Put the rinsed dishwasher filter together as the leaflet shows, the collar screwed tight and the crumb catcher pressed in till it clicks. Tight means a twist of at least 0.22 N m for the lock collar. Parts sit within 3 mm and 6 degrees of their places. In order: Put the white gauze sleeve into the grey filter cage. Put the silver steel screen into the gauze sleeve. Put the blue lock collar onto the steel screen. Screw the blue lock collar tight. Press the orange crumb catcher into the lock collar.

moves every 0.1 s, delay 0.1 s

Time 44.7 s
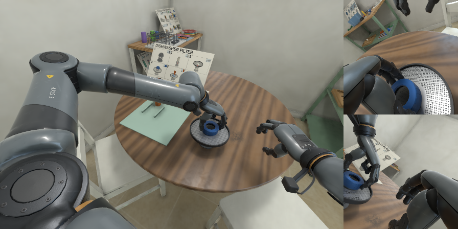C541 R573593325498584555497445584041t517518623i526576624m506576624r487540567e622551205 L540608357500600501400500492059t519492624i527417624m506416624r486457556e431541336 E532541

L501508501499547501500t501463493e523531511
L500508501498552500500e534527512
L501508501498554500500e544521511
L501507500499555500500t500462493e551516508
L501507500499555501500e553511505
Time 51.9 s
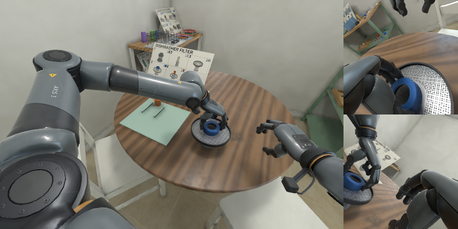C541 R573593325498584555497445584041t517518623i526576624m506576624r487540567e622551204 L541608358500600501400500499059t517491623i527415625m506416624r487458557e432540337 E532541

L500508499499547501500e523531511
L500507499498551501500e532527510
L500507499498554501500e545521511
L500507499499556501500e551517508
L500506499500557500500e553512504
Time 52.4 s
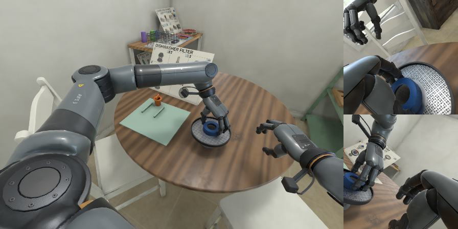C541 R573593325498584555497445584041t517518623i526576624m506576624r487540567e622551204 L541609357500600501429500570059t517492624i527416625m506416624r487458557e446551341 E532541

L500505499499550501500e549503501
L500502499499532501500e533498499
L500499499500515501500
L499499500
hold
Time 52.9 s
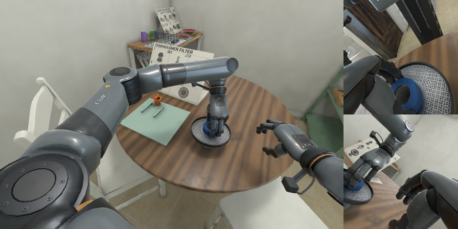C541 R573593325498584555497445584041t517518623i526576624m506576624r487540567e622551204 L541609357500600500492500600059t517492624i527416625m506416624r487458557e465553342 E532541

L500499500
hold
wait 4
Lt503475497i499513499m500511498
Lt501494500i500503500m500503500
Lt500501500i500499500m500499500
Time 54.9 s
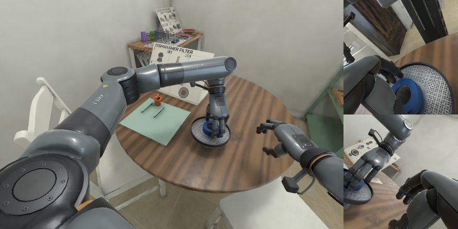C541 R573593325498584555497445584041t517518623i526576624m506576624r487540567e622551204 L541608357500600500478500598079t517502624i528406625m506406625r487460566e461553342 E532541

L498500500500449500500
L499500500500449500500e455486492
L500500499500450499500
L500500499500455499500e470477489
L500500499500458499500
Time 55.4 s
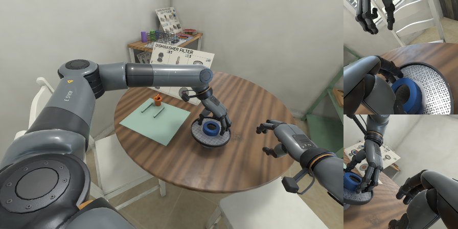C541 R573593325498584555497445584041t517518623i526576624m506576624r487540567e622551204 L541609357499600500409499541079t517502624i528406625m506406625r487460566e438546339 E532541

L500499500501460499500
L500500499501462499500
L501499499501462499500e496495497
L501500499500460500500
L501500499500457500500
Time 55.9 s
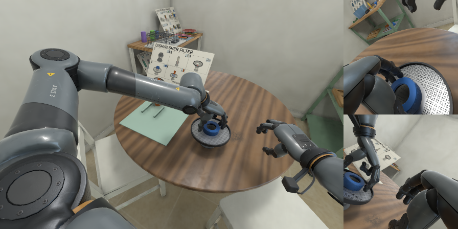C541 R573593325498584555497445584041t517518623i526576624m506576624r487540567e622551204 L541608357499600500403499476079t517502624i528406625m506406625r487460566e431539336 E532541

L501500500501454500500
L501500500501451500500e525507510
L500500500501450500500
L500500500501450501500e540503510
L500500500501450501500
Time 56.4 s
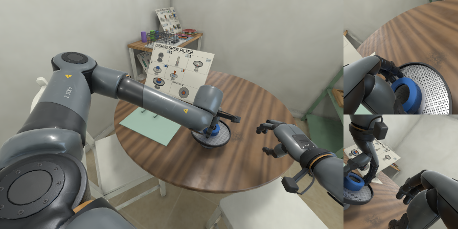C541 R573593325498584555497445584041t517518623i526576624m506576624r487540567e622551204 L541609357501600499461499408079t517502624i528406625m506406625r487459566e441543339 E532541

L501499500501450502500
L500499500501464502500
L500500499500484501500
Le504498500
L499500499500500501500
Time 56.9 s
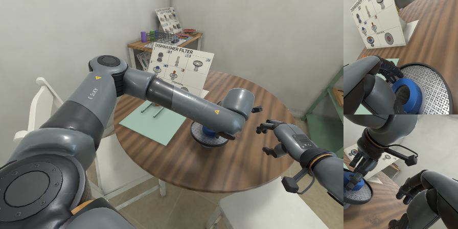C541 R573593325498584555497445584041t517518623i526576624m506576624r487540567e622551204 L541608357500600500529500404079t517502624i528406625m506406625r487459566e458545342 E532541

hold
Lt500499500m500501500
Lt500493500i499506500m500507500
Lt500488500i499511500m500512500
Lt500489500i499511500m500512500
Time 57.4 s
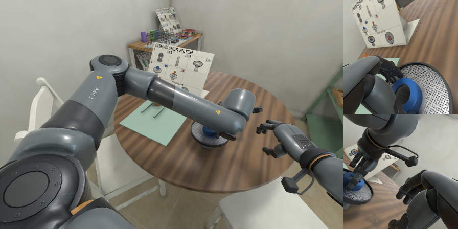C541 R573593325498584555497445584041t517518623i526576624m506576624r487540567e622551204 L541609357500600500530500404076t517500624i528407625m506408625r487459566e458545342 E532541

L500500500t500489500i499510500m500506500
Lt500493500i500502500
Lt501478498i499508499m500509498r500500497
Lt502465495i499515499m500515497
Lt502464493i499517498m500517496r500500497
L500503500500502500500t503463493i499519498m500519496r500500497
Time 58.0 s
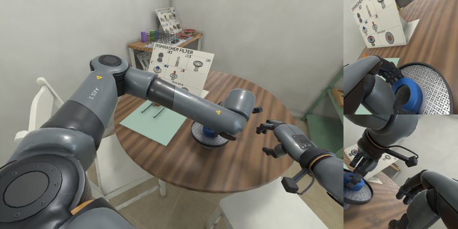C541 R573593325498584555497445584041t517518623i526576624m506576624r487540567e622551204 L541609357500600500530500404059t517492624i527415625m506416625r487459564e459545342 E532541

L500507500500506500500r500500497
L499509500499521500500r500500497
L499509500499539500500r500500497
L499509500499551500500e454496494
L499509500499554500500r500499498e454495491
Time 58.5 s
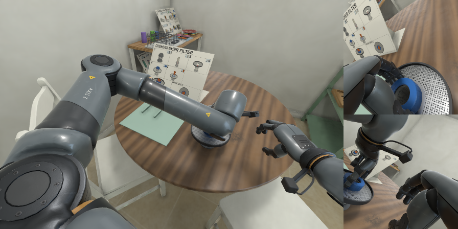C541 R573593325498584555497445584041t517518623i526576624m506576624r487540567e622551204 L541609358500600501499501400059t516491624i527415625m506416625r487459560e451544342 E532541

L499509499499554500500e459494489
L499509499499554500500
L499508499499550500500t505464493r500499499
L499508499498543500500e490488494
L499508499498539501500e500486497
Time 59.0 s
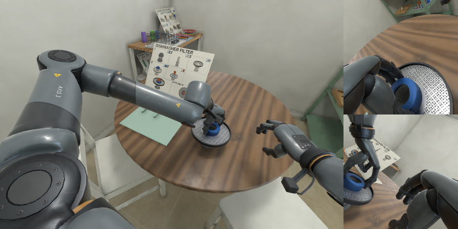C541 R573593325498584555497445584041t517518623i526576624m506576624r487540567e622551204 L541609357500600501417501444059t515491624i527415625m506416624r487458558e433540337 E532541

L499508499499536501500
L499508500499535500500
L499508499499535500500e508518507
L499508499499539501500e511533510
L499507499498545501500e522534512
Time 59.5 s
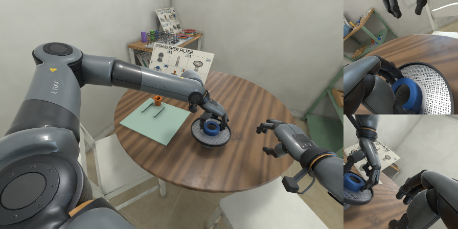C541 R573593325498584555497445584041t517518623i526576624m506576624r487540567e622551204 L541609358500600502400500508059t517491624i527415625m506416624r486458557e434538337 E532541

L499507499498550501500
L499507499499553501500
L499506499499555501500
L499506499499555501500e553512505
L499504499499544501500e544504502
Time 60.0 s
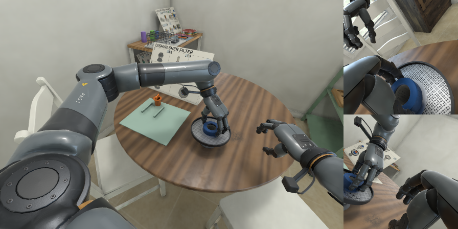C541 R573593325498584555497445584041t517518623i526576624m506576624r487540567e622551204 L541609358501600501437499578059t517491624i527415625m506416624r487458557e452551342 E532541

L499500499499525501500
L499499499500511501500
hold
L500499500
hold
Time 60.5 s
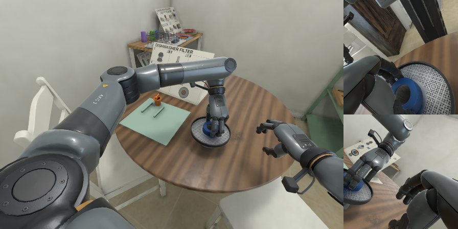C541 R573593325498584555497445584041t517518623i526576624m506576624r487540567e622551204 L541609357501600501486500599059t517491624i527415625m506416624r486458557e464552342 E532541

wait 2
Lt502481498i499510499m500510498
Lt501500500i500501500m500501500
Lt500501500i500499500m500499500
Lt500501500i500498500m500498500
Lt499501500i500498500m500498500
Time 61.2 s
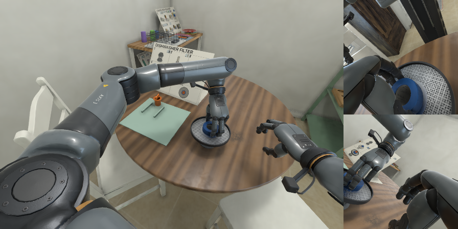C541 R573593325498584555497445584041t517518623i526576624m506576624r487540567e622551204 L541609357500600500486500599062t518494624i527414625m506415625r487458557e464552342 E532541

Lt500501500i500497500m500497500
Lt499508500i501492500m500492500r500501503
Lm500492500r500502506
Lt500505500i500496500r500502507
Lr500501506
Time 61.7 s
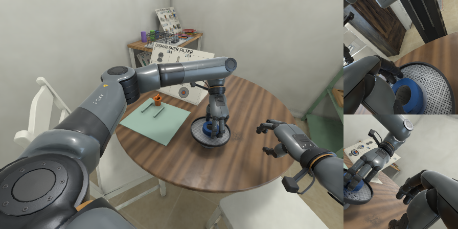C541 R573593325498584555497445584041t517518623i526576624m506576624r487540567e622551204 L541609357500600500486500599079t517502624i528406625m506407625r487459561e464552342 E532541

L500500500500489500500t500499500
L500500500500470500500r500500502
L499500500500456500500e457492499
L498500500500451500500
L499500499500450500500
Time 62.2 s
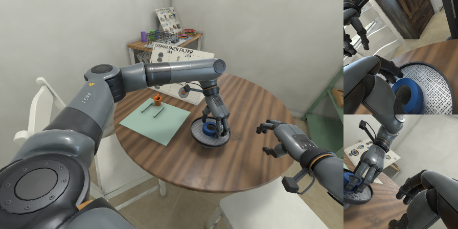C541 R573593325498584555497445584041t517518623i526576624m506576624r487540567e622551204 L541609357499600501443499582079t517501624i528406625m506405625r487460566e454551342 E532541

L500501499500450499500
L500500499500453499500e465481489
L499500500500456499500
L500500500500459499500
L500500499500461499500
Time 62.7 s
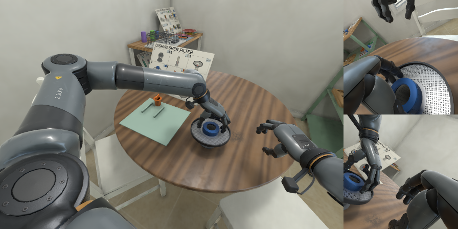C541 R573593325498584555497445584041t517518623i526576624m506576624r487540567e622551204 L541609357499600500401499510079t517501624i528406625m506405625r487460566e435543338 E532541

L501500498501462499500
L501500499501460500500
L500501499500457500500
L501500500501454500500
L501500500501452500500
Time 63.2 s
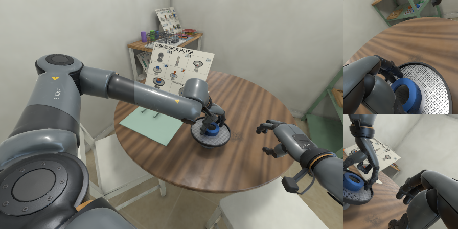C541 R573593325498584555497445584041t517518623i526576624m506576624r487540567e622551204 L541609357499600499421499439079t517501624i528406625m506405625r487460566e431543336 E532541

L501499500501450500500
L500500500501450501500
L500500500501451501500e543507509
L500500500501451501500
L500499500501458502500
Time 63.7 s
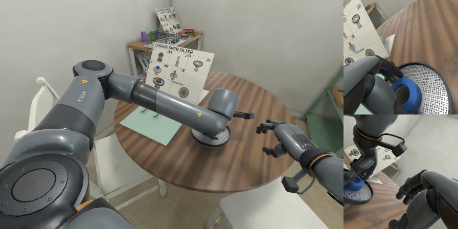C541 R573593325498584555497445584041t517518623i526576624m506576624r487540567e622551204 L541609357501600499500499400079t517501624i528406625m506405625r487460566e447548341 E532541

L500499499500476502500
hold
L499500500
hold
hold
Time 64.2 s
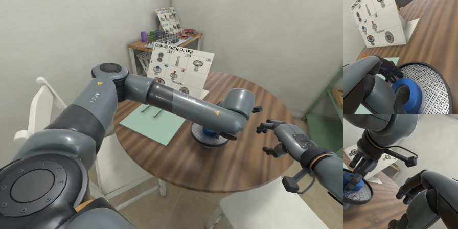C541 R573593325498584555497445584041t517518623i526576624m506576624r487540567e622551204 L541608357500600500530500404079t517501624i528406625m506405625r487460566e458550342 E532541

hold
L501501500
hold
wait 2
Lt500497500i500505500m500505500
Lt500491500i499510500m500510500
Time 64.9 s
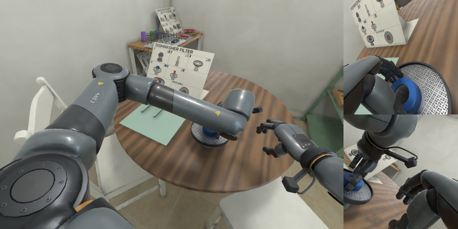C541 R573593325498584555497445584041t517518623i526576624m506576624r487540567e622551204 L541609357500600499529500404079t517501624i528406625m506405625r487460566e458550342 E532541

Lt500489500i499512500m500512500
Lt500490500i499511500m500512500
Lt500501500i500501500m500501500
Lt501490500i500504500m500503499r500500499
Lt502474498i499510499m500509498r500500497
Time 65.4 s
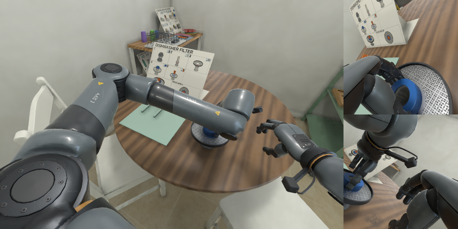C541 R573593325498584555497445584041t517518623i526576624m506576624r487540567e622551204 L541609357500600499529500404063t517495624i527416625m506416625r487460566e458550342 E532541

Lt503462493i499517498m500516496
L500501500500501500500t502464494r500500497
L500505500500504500500t503463493i498520498m500519496r500500497
R499501500500499500500 L499508500500513500500t503464493e488498500
R498503502501497500500 L499508500500530500500r500500497e475494498
R497505504502493500500 L499508500499544500500e460493496
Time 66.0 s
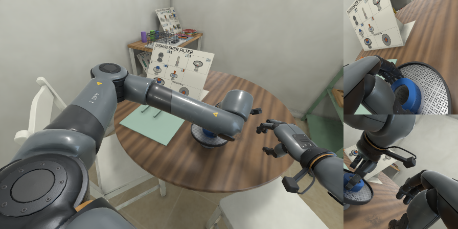C541 R573593325498584555496445584041t517518623i526576624m506576624r487540567e622551204 L541609357500600500521500402059t516492624i527416625m506416624r487460561e456550342 E532541

R495508506503489501500 L499508500499550500500r500499497e455494493
R493509508504487501500 L499508500499551500500e458494490
R492511509505485501500 L499508500499551500500e464494489
R492511509505484502500 L499508500499550500500r500499499
R493510509505485502500 L499508500499546500500
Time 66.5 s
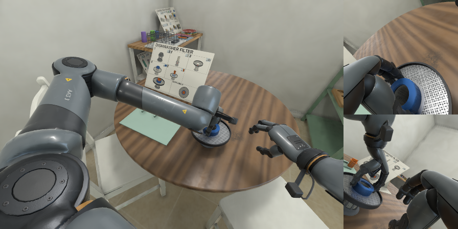C541 R570596328487580558483441579041t517518623i526576624m506576624r487540567e622551207 L542609357500600501446500416059t516492624i527417625m506416624r487459558e436545339 E532541

R494510508504486502500 L499508500499543500500e492486495
R495509507503487502500 L498508501499540500500
R495508507503487502500 L498508501499537501500
R494509507503487502500 L499508501499537501500
R493509508503487502500 L500507501499539501500e512522508
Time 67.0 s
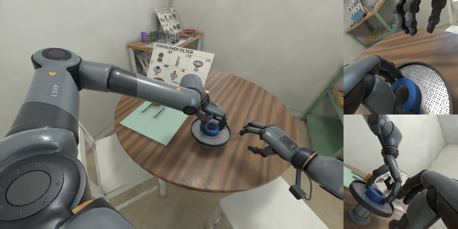C541 R565601332467574558464433565041t517518623i526576624m506576624r487540567e622545217 L541609357500600501401500487059t516492624i527416625m506417624r487458557e432539337 E532541

R493510509503487503500e496500524 L499507501499542500500
R493511510503487503500e495502527 L499507501498545500500
R492512510503487503500e493503530 L500507500499549501500
R490514510502489503500e492505530 L500506500499551501500
R489514511502493502500e493509523 L500506501499551501500
